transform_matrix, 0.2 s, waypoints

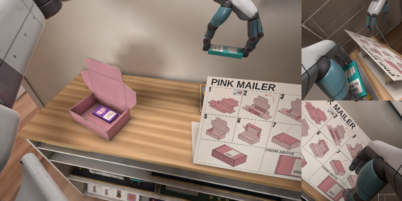R 607 -180 206, 22 -9 -97, 81 57 13, 51, tips 21 22 153, 30 94 154, 6 94 155. L 716 144 323, 3 1 -100, -33 95 0, 95, tips 21 -2 153, 30 -116 155, 6 -118 154. Base. Head 38 42. Camera 211 51 509, 59 46 -67, 61 -79 0
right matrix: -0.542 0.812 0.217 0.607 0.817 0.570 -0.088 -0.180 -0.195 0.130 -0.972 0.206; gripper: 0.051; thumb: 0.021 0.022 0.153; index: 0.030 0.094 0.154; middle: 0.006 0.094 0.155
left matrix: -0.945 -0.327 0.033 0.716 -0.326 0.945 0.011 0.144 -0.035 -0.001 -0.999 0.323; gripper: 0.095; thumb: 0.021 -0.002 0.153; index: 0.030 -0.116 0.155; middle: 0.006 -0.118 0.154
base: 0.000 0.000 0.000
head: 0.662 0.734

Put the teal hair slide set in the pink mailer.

right matrix: -0.542 0.812 0.218 0.607 0.817 0.569 -0.090 -0.180 -0.197 0.129 -0.972 0.206; gripper: 0.052; thumb: 0.022 0.022 0.153
left matrix: -0.953 -0.301 0.026 0.664 -0.301 0.954 0.011 0.174 -0.028 0.002 -1.000 0.332; gripper: 0.080; thumb: 0.022 -0.013 0.154; index: 0.029 -0.110 0.155; middle: 0.006 -0.113 0.155
